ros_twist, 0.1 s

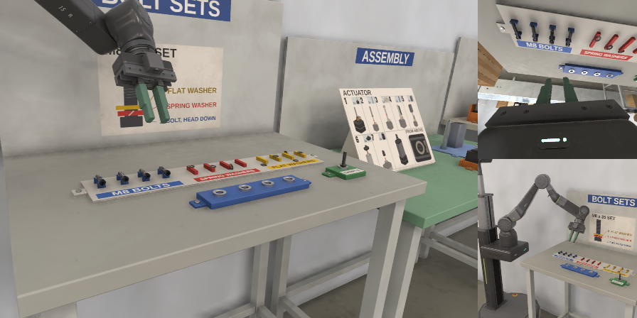R 614 -8 995, -12 -63 -77, 99 -2 -14, 22. Base. Camera 258 -590 1116, 68 68 -29, 72 -70 6

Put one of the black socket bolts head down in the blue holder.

twist: {linear: {x: 0.066, y: 0.067, z: -0.117}, angular: {x: -0.20, y: -0.26, z: -0.35}}
gripper: {position: 0.022}
cmd_vel: {linear: {x: 0.000, y: 0.000}, angular: {z: 0.00}}
